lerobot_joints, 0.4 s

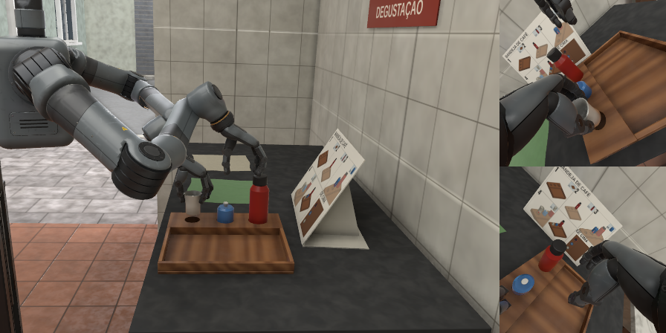R joints 33 50 -44 125 26 -91 71, 549 -148 222, -1 0 -100, 99 -17 -1, 64, tips 17 6 124, 27 87 125, 6 87 125, -16 88 121. L joints 61 44 -77 114 -147 68 -107, 444 -24 103, 0 0 -100, -95 31 1, 40, tips 16 -18 124, 26 -72 124, 6 -75 125, -14 -67 121. Torso joints 729. Base. Camera 117 -1228 577, 37 88 -29, 93 -38 4
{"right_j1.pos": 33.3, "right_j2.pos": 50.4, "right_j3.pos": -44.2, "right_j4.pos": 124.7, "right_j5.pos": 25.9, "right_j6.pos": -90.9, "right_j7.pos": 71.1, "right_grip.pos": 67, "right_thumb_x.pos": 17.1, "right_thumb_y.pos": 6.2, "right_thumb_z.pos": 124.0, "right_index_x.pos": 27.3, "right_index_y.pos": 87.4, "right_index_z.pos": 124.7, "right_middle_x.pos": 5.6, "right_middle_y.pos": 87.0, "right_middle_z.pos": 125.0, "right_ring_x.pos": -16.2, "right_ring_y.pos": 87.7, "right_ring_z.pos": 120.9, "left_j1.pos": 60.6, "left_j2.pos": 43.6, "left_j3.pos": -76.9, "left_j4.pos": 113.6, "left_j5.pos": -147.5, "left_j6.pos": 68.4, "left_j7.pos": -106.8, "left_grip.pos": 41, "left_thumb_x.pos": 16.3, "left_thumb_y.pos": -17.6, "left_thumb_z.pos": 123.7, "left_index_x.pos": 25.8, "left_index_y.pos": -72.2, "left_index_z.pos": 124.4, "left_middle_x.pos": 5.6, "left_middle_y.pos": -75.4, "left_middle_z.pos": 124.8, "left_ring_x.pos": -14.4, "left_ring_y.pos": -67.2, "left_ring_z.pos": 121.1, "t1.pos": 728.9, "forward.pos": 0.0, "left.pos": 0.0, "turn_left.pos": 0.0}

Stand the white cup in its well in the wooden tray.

{"right_j1.pos": 33.3, "right_j2.pos": 50.4, "right_j3.pos": -44.2, "right_j4.pos": 124.7, "right_j5.pos": 25.8, "right_j6.pos": -90.9, "right_j7.pos": 71.1, "right_grip.pos": 67, "right_thumb_x.pos": 17.2, "right_thumb_y.pos": 6.1, "right_thumb_z.pos": 124.0, "right_index_x.pos": 27.6, "right_index_y.pos": 87.7, "right_index_z.pos": 124.7, "right_middle_x.pos": 5.6, "right_middle_y.pos": 87.1, "right_middle_z.pos": 125.0, "right_ring_x.pos": -16.6, "right_ring_y.pos": 87.9, "right_ring_z.pos": 120.9, "left_j1.pos": 59.3, "left_j2.pos": 42.4, "left_j3.pos": -78.4, "left_j4.pos": 112.0, "left_j5.pos": -149.8, "left_j6.pos": 67.2, "left_j7.pos": -105.9, "left_grip.pos": 26, "left_thumb_x.pos": 18.3, "left_thumb_y.pos": -31.6, "left_thumb_z.pos": 120.7, "left_index_x.pos": 25.9, "left_index_y.pos": -65.7, "left_index_z.pos": 123.1, "left_middle_x.pos": 5.6, "left_middle_y.pos": -68.6, "left_middle_z.pos": 123.0, "left_ring_x.pos": -14.6, "left_ring_y.pos": -67.1, "left_ring_z.pos": 121.1, "t1.pos": 728.9, "forward.pos": 0.0, "left.pos": 0.0, "turn_left.pos": 0.0}
